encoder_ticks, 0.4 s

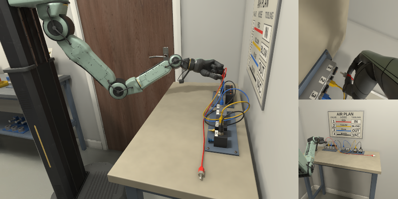R joints -10 29 87 -26 -42 -57, 863 24 101, 67 -69 -27, 72 70 0, 0, tips 22 42 128, 25 68 131, 8 54 76, -14 51 68. Torso joints 573. Camera 574 -934 411, -10 91 -39, 99 7 -9
1939,2375,3037,1756,1571,1401,0,22,42,128,25,68,131,8,54,76,-14,51,68,573

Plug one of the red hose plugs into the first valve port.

1949,2366,3029,1776,1616,1373,0,25,61,118,29,49,118,8,54,76,-14,51,67,573
